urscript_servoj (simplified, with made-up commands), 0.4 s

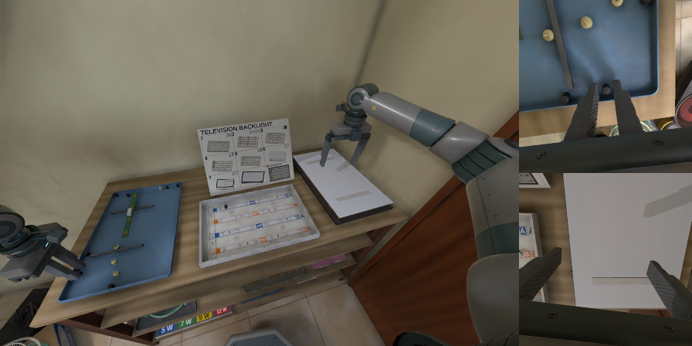R joints 85 52 -75 84 -94 100 -149, 660 -414 174, 0 0 -100, 0 -100 0, 128. L joints 65 87 -81 118 81 -76 -52, 419 523 29, 0 0 -100, -99 -11 0, 22. Torso joints 677. Base. Camera 138 -11 610, 75 -10 -66, -14 -99 0
right: servoj([1.4857, 0.9124, -1.3146, 1.4732, -1.6424, 1.7520, -2.5938])
right: rq_move(0)
left: servoj([1.1290, 1.5203, -1.4119, 2.0526, 1.4202, -1.3293, -0.9072])
left: rq_move(212)
set_torso([0.677])
set_base([0.000, 0.000, 0.0000])

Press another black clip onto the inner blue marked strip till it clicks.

left: servoj([1.1162, 1.5158, -1.4192, 2.0471, 1.4093, -1.3117, -0.9058])
set_base([0.000, 0.000, -0.0005])
